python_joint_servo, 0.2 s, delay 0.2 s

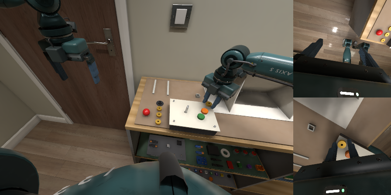R joints 95 43 -97 94 -86 86 -82, 494 -204 72, -1 0 -100, -74 -67 0, 31. L joints -23 131 33 111 126 -80 38, 394 288 217, 0 0 -100, 0 -100 0, 110. Torso joints 305. Base. Camera 110 13 436, 71 12 -69, 16 -99 0
right.servo_j([1.658, 0.743, -1.692, 1.638, -1.507, 1.509, -1.423])
right.gripper.move(0.031)
left.servo_j([-0.406, 2.279, 0.572, 1.940, 2.192, -1.396, 0.657])
left.gripper.move(0.110)
torso.move(0.305)
base.move(0.000, 0.000, 0.000)

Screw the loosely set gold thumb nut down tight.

right.servo_j([1.649, 0.747, -1.678, 1.637, -1.510, 1.514, -2.269])
left.servo_j([-0.406, 2.279, 0.572, 1.939, 2.193, -1.397, 0.657])
